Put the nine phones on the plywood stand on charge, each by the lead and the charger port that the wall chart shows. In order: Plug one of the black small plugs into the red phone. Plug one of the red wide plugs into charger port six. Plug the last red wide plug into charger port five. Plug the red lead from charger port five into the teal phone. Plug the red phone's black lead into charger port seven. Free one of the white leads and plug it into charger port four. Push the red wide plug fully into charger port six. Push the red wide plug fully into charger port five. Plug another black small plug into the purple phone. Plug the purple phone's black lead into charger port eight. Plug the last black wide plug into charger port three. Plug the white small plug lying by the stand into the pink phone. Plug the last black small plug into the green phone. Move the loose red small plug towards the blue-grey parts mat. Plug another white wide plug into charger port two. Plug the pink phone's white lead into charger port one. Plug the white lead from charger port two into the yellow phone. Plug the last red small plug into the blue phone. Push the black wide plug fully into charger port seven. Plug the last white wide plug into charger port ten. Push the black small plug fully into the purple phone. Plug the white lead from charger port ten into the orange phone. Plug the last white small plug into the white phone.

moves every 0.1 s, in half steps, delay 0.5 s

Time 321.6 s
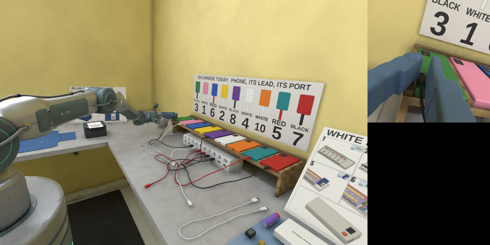C516 R486576545588503548548500412010e411534430

hold
hold
R498514496498500500503
R496514494
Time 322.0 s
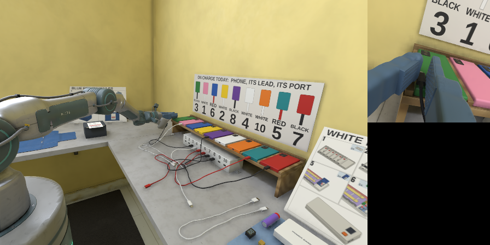C516 R486576545588503548548500412010e411535430

R494514494
R492516494
R490514494
hold
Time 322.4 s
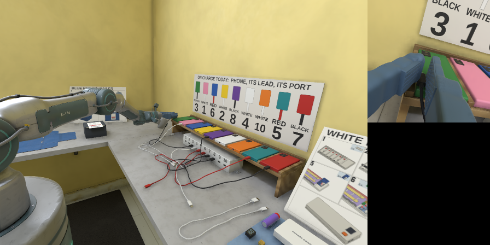C516 R486576546588503548548500412008e411535430

R492506494498500502497
hold
hold
hold
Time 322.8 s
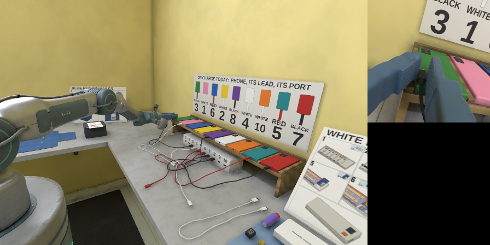C516 R486577545588502548548499412012e411535430

hold
R496506498
R498506498498500502494
R498504498
